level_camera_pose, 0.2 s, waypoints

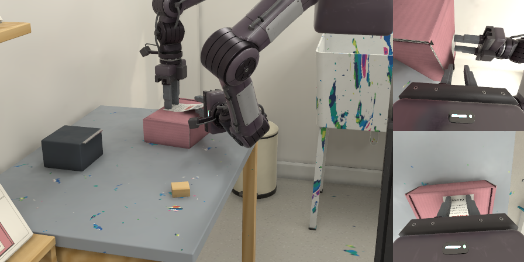R -81 493 1608, -1 100 0, 42 0 91, 36. L 1 480 1541, -43 7 90, -3 -100 7, 26. Base. Camera 576, -1 34 94, 100 2 0
R480623652499600500542500591036 L500620635457507590497400507026 B500500500

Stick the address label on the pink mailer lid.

R480624652500600501542499591036
